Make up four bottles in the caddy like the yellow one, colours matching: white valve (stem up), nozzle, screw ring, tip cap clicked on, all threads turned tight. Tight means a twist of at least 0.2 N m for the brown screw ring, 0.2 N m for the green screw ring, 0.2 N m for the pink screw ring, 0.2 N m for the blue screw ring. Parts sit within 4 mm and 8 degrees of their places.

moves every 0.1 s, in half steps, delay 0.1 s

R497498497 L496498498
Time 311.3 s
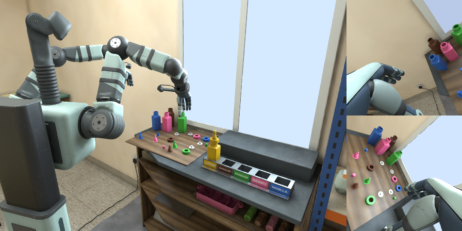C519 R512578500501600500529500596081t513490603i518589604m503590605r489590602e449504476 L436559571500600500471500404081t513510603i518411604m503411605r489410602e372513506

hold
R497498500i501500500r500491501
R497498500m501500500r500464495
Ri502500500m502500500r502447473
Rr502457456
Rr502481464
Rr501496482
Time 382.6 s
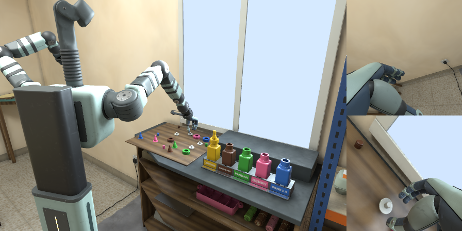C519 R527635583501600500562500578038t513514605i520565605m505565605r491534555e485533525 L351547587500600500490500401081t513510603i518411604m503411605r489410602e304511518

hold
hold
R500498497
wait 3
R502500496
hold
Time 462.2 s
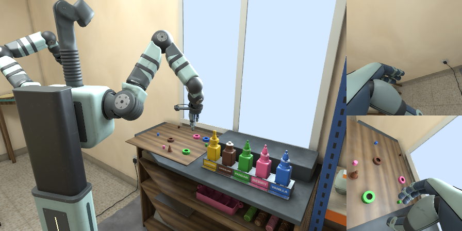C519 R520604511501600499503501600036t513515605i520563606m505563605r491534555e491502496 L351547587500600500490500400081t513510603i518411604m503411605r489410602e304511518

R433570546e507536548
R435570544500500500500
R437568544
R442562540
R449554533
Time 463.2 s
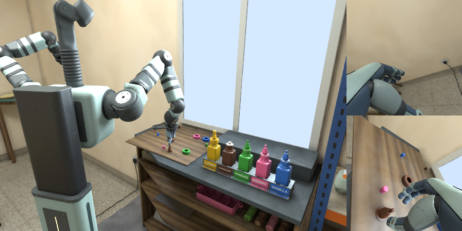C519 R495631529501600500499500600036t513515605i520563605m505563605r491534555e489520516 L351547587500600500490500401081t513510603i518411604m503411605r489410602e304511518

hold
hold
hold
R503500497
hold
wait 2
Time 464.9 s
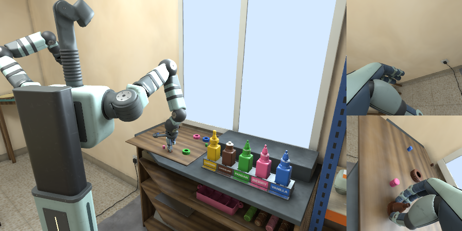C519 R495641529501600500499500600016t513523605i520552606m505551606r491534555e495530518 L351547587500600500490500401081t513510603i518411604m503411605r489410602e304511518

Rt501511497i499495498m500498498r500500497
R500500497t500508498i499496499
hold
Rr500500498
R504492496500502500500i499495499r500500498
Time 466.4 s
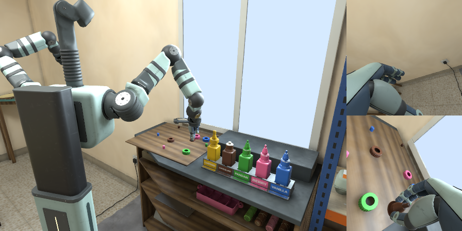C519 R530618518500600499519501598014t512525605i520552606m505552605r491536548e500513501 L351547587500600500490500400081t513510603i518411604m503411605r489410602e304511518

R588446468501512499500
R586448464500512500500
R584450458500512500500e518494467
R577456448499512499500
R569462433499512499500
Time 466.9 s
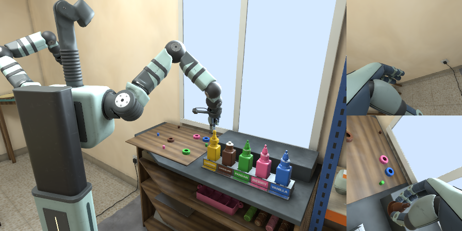C519 R553604507501600500530500595014t512525605i520552606m505552605r491536547e505510490 L351547587500600500490500401081t513510603i518411604m503411605r489410602e304511518

R555472419500512500500
R539486404500512500500
R525496406501512499500
R516502420501512499500
R509508442500512500500
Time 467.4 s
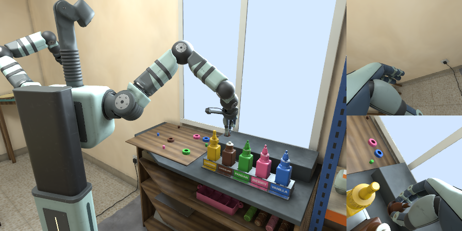C519 R563601485501600500541499591014t512525605i520552606m505552605r491536547e512510476 L351547587500600500490500401081t513510603i518411604m503411605r489410602e304511518

R506514465497512500500
R502512482499510499500
R499506493
R497500497
hold
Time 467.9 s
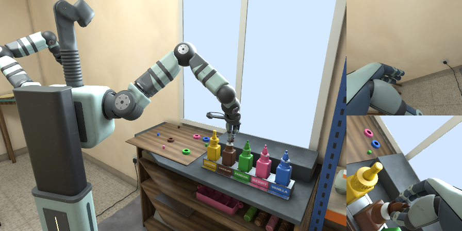C519 R564603480501600499547500588014t512525605i520552606m505552605r491536547e513512474 L351547587499600500490500400081t513510603i518411604m503411605r489410602e304511518

hold
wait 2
R497498500
R496498501
hold
Rt502510497
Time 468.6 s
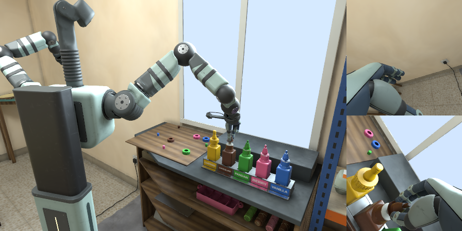C519 R564603480501600499547500588014t512525605i520552606m505552605r491536547e513511475 L351547587500600500490500400081t513510603i518411604m503411605r489410602e304511518

hold
hold
R499502499
R499504499
R499508499
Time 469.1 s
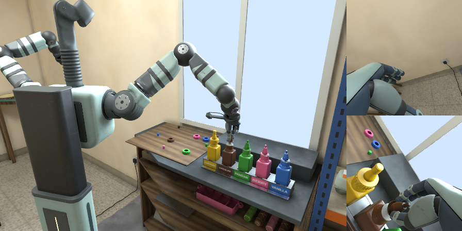C519 R564604480501600499547500588014t513525604i520552606m505552605r491536547e513512474 L351547587500600500490500400081t513510603i518411604m503411605r489410602e304511518

R499512499
R499514499
R499514499
R499508499
hold
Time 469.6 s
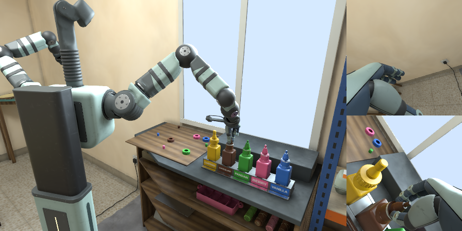C519 R564607480501600499547500588014t513525604i520552606m505552605r491536547e514513474 L351547587500600500490500400081t513510603i518411604m503411605r489410602e304511518

hold
R499500499501502501500t500504499i500497499m500498499
R499500499501504501500t500501500i500499500m500499500
R499498499t500499500i500501500m500501500
R499498499500502500500
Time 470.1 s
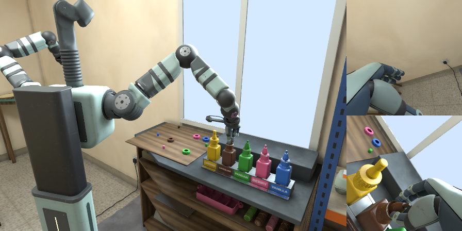C519 R564607480501600500548500588016t513523605i520552606m505552605r491536547e514513474 L351547587500600500490500400081t513510603i518411604m503411605r489410602e304511518

R499498499500504500500i500502500m500502500
R499496499t500499500m500502500
R499486499t500495500i499505500m500505500
R499470499t500492500i500509500m500509500r500499504
R497446503t500490500i500511500m500511500
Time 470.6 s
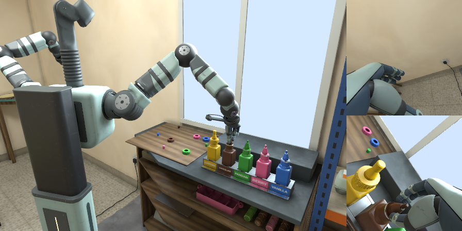C519 R564604480501600500550500587026t513519604i520558606m505558605r492535548e513512475 L351547587499600500490500400081t513510603i518411604m503411605r489410602e304511518

R495430515t500489500i500511500m500512500r500499505
R490444548t500489500i500510499m500510500r500499504
R484474580t500493500r500499504
R481510594500498500500t500497500
R482536596
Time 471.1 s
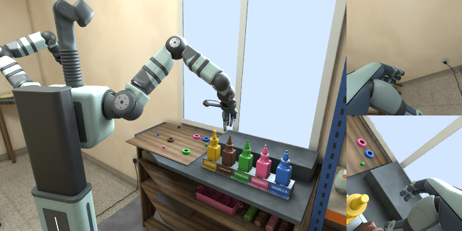C519 R561595495501600500549500587053t513506605i520572605m505571605r492534555e504506484 L351547587500600500490500400081t513510603i518411604m503411605r489410602e304511518

R484550591
R482552590500500500500
R480552590e489534565
R481552591
R482552593500498500500
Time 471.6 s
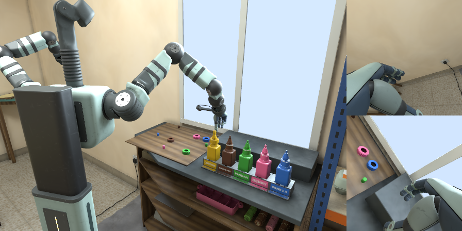C519 R557608518500600500549500587053t513506605i520572605m505572605r492534555e502512497 L351547587499600500490500401081t513510603i518411604m503411605r489410602e304511518

R482550590
R482552590
R482552590
R482552590
R484550589500498497500
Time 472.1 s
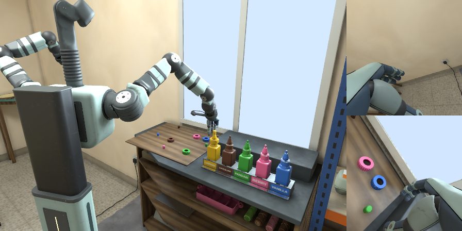C519 R552624546500600500548500588053t513506605i520572605m505572605r492534555e498525513 L351547587500600500490500401081t513510603i518411604m503411605r489410602e304511518

R486548579
R486544565
R491538544
R495530524
R498516510
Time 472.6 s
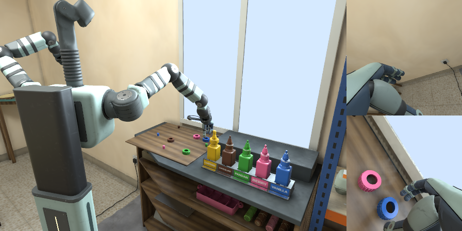C519 R549636561501600500547500588053t513506605i520572605m505572605r492534555e497536520 L351547587500600500490500401081t513510603i518411604m503411605r489410602e304511518

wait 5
R500498497
hold
hold
hold
R500512497t500504500i500496500m500496500
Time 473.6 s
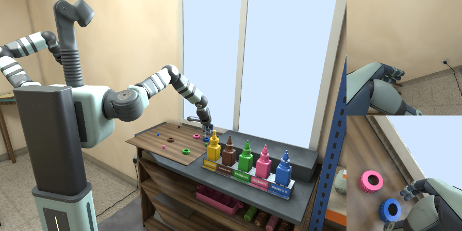C519 R549636562501600500547500588053t513506605i520572605m505572605r492534555e497537520 L351547587500600500490500400081t513510603i518411604m503411605r489410602e304511518

R500522497501498501500t500506500i500494500m500495500
R501524499m500495500
R501516499t500505500i500495500m500495500
R499508499t500504500i500495500m500495500
Rt500504500i500495500m500494500
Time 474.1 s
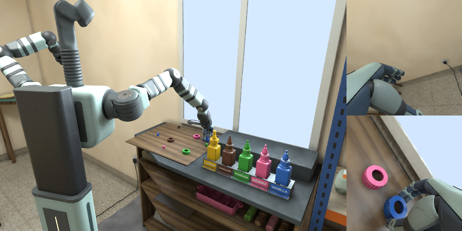C519 R550641562500600500546499589039t513513605i520565605m505564606r492534555e499541520 L351547587500600500490500401081t513510603i518411604m503411605r489410602e304511518

Rt500499500i500501500m500494500
Rt500502499i500499500m500499499
Rt501510499i499496500m500497499r500500499
Rt501515498i499494499m500496498r500500497
Rt500511499i500496500
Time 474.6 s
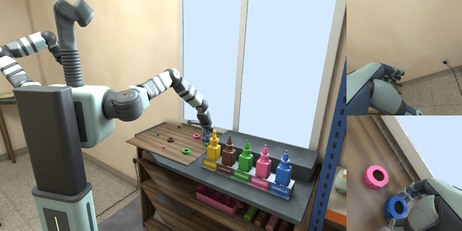C519 R549641562500600500546499589036t513514604i520563605m505562605r492534554e499541520 L351547587500600500490500401081t513510603i518411604m503411605r489410602e304511518

Rt500511498i500495499m500494498
R499496499t501512498i500494499r500500498
R500484497t501513498i499492499m500493498r500500498
R502468493t501514498r500500498
R502444490m500492498r500500498
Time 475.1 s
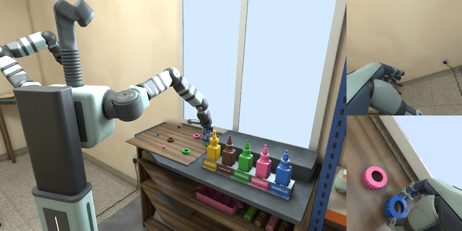C519 R550638561500600501546499589036t513514604i520563605m505562605r492534551e498538519 L351547587500600500490500400081t513510603i518411604m503411605r489410602e304511518

R502424487r500501498
R503410486t501515497r500501498
R505406485t501516497e479442484
R503404486r500501499
R503408486i499492498r500501499
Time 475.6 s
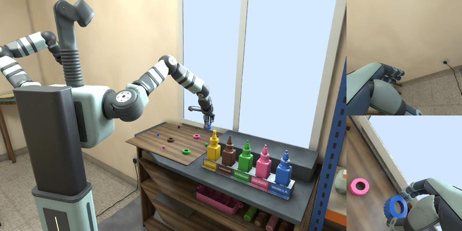C519 R551615558500600501546499589035t512514604i520563605m505562605r492535548e493522515 L351547587500600500490500400081t513510603i518411604m503411605r489410602e304511518

R503420486t501517497
R503438489
R502466493t502517497m500492498r500501499
R500488497
Rt502518497i499491499
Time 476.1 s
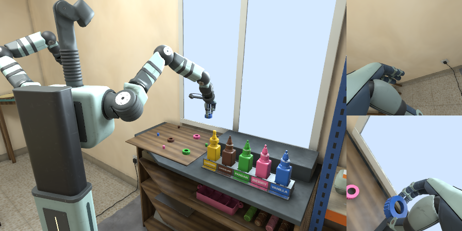C519 R551602556500600500546499589035t513514604i520563605m506562605r492536547e491514510 L351547587500600500490500400081t513510603i518411604m503411605r489410602e304511518

Rm499491498
hold
hold
B499497496
B498490485
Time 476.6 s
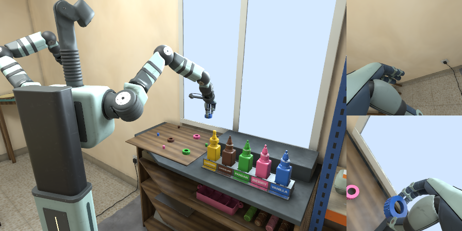C519 R552602556500600500547499589035t513514605i520563606m505561606r492536547e491514510 L351547587500600500490500401081t513510603i518411604m503411605r489410602e304511518

B495480469
B492470454
B490461442
R509502492 B488456434
B487454430
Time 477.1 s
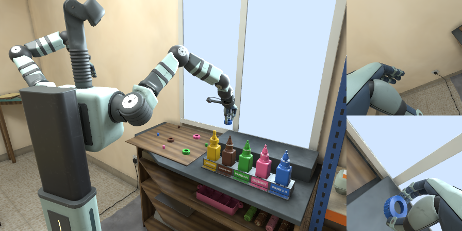C519 R582602518500600500562500579035t513514605i520563606m505561606r492536547e514515483 L390547584499600500472500404081t513510603i518411604m503411605r489410602e331511525

B487455431
B488459436
B490465445
B493472457
B496482473
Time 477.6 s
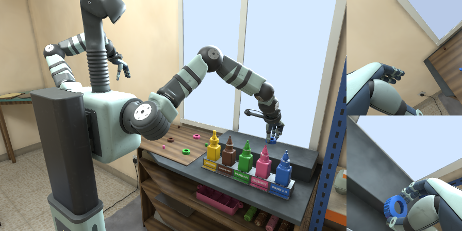C519 R609602463500600501577499563035t513514605i520563606m505561606r492536547e534514446 L436547570499600501452500412081t513510603i518411604m503411605r489410602e365511526

B498493489
hold
hold
hold
hold
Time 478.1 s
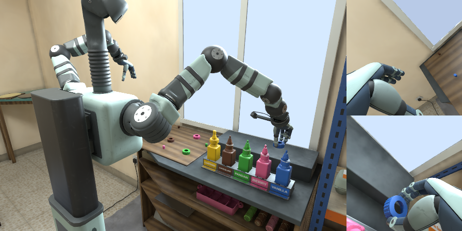C519 R609601460501600500579499562035t513514605i520563606m505561606r492536547e535514442 L439548571500600500450500413081t513510603i518411604m503411605r489410602e368511526

hold
hold
hold
hold
R497484497500480500500
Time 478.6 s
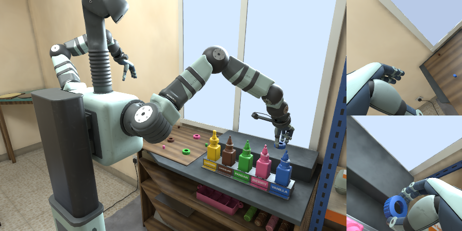C519 R610602459500600500579500562035t513514605i520563606m505561606r492536547e535514442 L440547570500600500450500413081t513510603i518411604m503411605r489410602e368511526

R498470489500458500500t500518496m501492497
R499462463500450500500
R498462439500450500500
R495472433501450499500
R495486442501450499500
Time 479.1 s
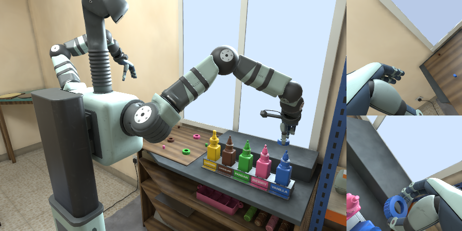C519 R609594449501600500546499589035t512515605i520563606m506562605r492536547e542515427 L440547570500600500450500413081t513510603i518411604m503411605r489410602e368511526

R497502459500450500500
R497512476499452501500
R498510489500470500500t503518496i498491498
hold
hold
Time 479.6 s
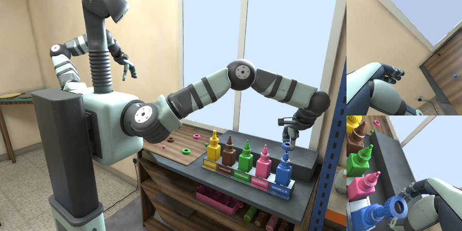C519 R610595443501600501515499599035t512514605i520563605m506562605r492536547e549523415 L440547570500600500450500413081t513510603i518411604m503411605r489410602e368511526

hold
hold
hold
hold
R497498500
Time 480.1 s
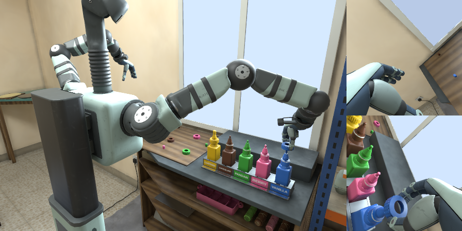C519 R609595443501600501516499599035t513514605i520563605m506562605r492536547e549523416 L440547570500600500450500413081t513510603i518411604m503411605r489410602e368511526

R496498501
hold
hold
R497514497
R496530496499500501500
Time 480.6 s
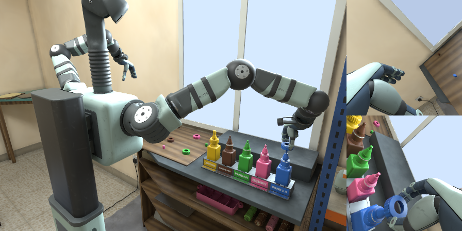C519 R609596444501600501516499599035t513514605i520563605m506562605r492536547e549524416 L440547570500600500450500413081t513510603i518411604m503411605r489410602e368511526

R496538496
R497536497
R499532499
R497528500
R497524500
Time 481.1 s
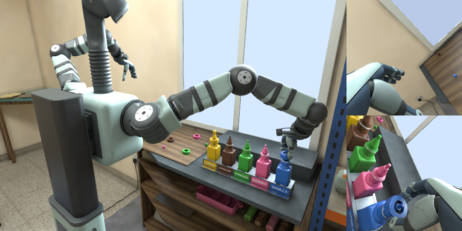C519 R609606443500600500516500599035t513514605i520563605m506562605r492536547e552528417 L440547570500600500450500413081t513510603i518411604m503411605r489410602e368511526

R497518500
R497510500
hold
hold
hold
R500502497500528500500
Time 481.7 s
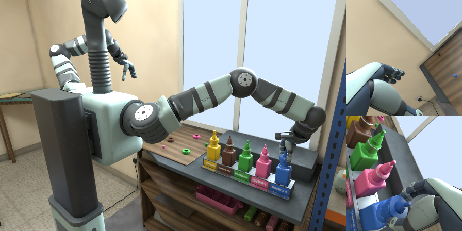C519 R609608443500600500516500599035t513514604i520563605m506561605r492536547e552530418 L439547570500600500450500413081t513510603i518411604m503411605r489410602e368511526

R500502497500558500500m499493498
R497502497500584500500
R496502496499604499500
R496502496499612499500
R496502496500612500500
